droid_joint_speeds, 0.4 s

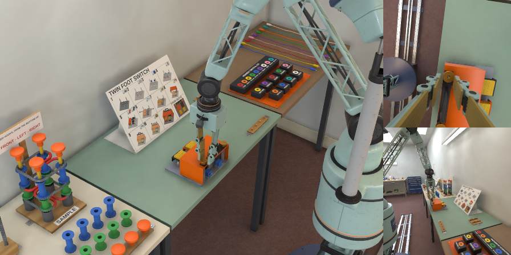R joints -28 31 130 1 19 -63, 538 271 131, 1 1 -100, 100 0 1, 32. Torso joints 154. Base. Camera -326 1623 1443, 46 -66 -59, -82 -57 1

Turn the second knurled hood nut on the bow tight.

[-0.07, 0.03, -0.08, 0.00, 0.05, 0.07, 0.82, 0.000, 0.000, 0.000, 0.000]
